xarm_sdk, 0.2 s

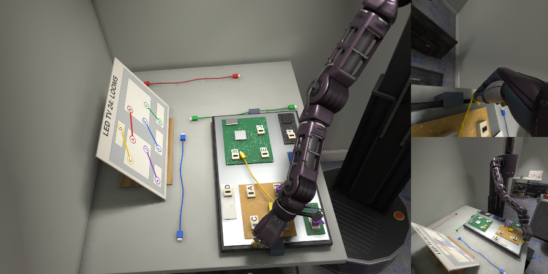R 631 -200 69, 5 -21 -98, 100 -6 7, 0, tips 13 35 106, 14 45 106, 5 37 59, -8 34 53, -17 33 48. Base. Camera 1019 -71 1040, -50 -38 -78, -55 83 -6
arm.set_servo_cartesian([631.2, -200.0, 68.8, 176.1, 11.9, 86.0])
arm.set_gripper_position(0)
arm.move_thumb(12.9, 34.9, 105.7)
arm.move_index(13.7, 44.7, 105.9)
arm.move_middle(4.8, 36.9, 58.8)
arm.move_ring(-8.2, 33.7, 52.8)
arm.move_little(-17.4, 32.8, 47.9)
base.move(0.0, 0.0, 0.0)

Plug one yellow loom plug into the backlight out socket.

arm.set_servo_cartesian([631.3, -200.0, 68.8, 176.1, 11.9, 86.0])
arm.move_thumb(14.8, 57.8, 96.6)
arm.move_index(18.2, 22.6, 96.2)
arm.move_middle(5.8, 37.0, 55.3)
arm.move_ring(-8.2, 33.8, 51.0)
arm.move_little(-17.3, 32.9, 45.6)
